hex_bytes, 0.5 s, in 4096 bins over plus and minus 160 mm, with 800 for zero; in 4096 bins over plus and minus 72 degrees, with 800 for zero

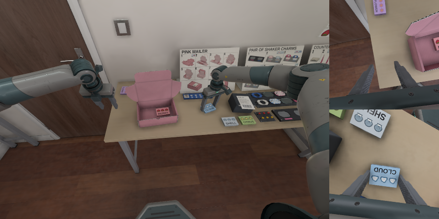R 291 644 594, 0 100 -1, -92 0 -38, 83. L -297 513 480, -2 97 25, 100 1 5, 62. Base. Head -5 48. Camera 658, 0 75 67, 100 0 0

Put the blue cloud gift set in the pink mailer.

80280854D8017FE7EB6E9800800800800800800837800800800800800
